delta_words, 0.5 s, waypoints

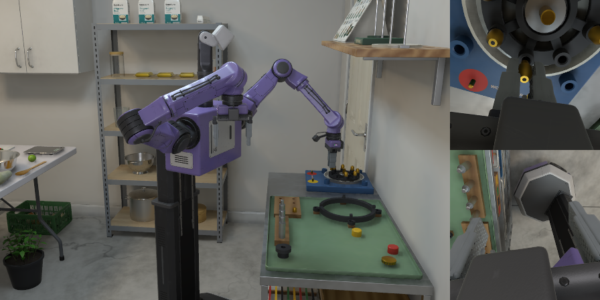R 23 346 1432, 0 100 0, -100 0 -9, 94. L 500 607 2053, 0 100 0, 5 0 -100, 15. Base. Camera 705, 0 25 97, 100 0 0

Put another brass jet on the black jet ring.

R right 0 tipaway 0 L down 19 away 1 tipaway 0 close 15 B500500499
